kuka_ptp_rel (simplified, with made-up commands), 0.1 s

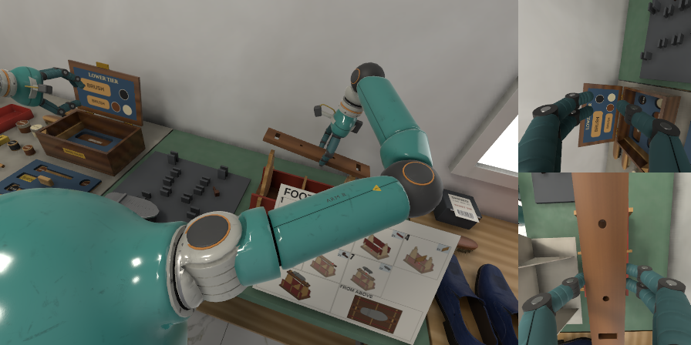R joints 101 96 -70 82 112 -98 23, 476 -460 268, 2 15 -99, 98 -19 0, 49, tips 0 -33 145, 12 34 147, -12 34 146. L joints 67 115 -34 138 -110 34 -118, 490 249 338, 82 -34 -47, -49 3 -87, 32, tips 0 25 145, 12 -24 146, -12 -24 146. Torso joints 441. Base. Camera -151 -279 711, 75 0 -66, 9 -99 11

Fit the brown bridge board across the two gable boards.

R: PTP_REL {A1 -0.40, A2 0.18, A3 -0.04, A4 0.19, A5 0.33, A6 0.52, A7 -0.05}
R: GRIP(34.7)
L: GRIP(32.5)
